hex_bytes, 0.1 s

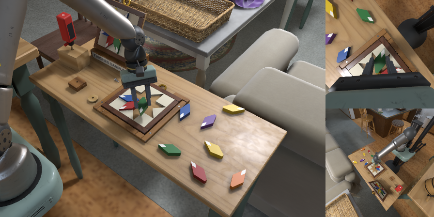R -68 736 732, 10 94 -32, -96 1 -30, 33. Base. Camera 809, 0 72 69, 100 0 0

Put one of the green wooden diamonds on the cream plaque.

7B88358357BF7FF895FF9800800800
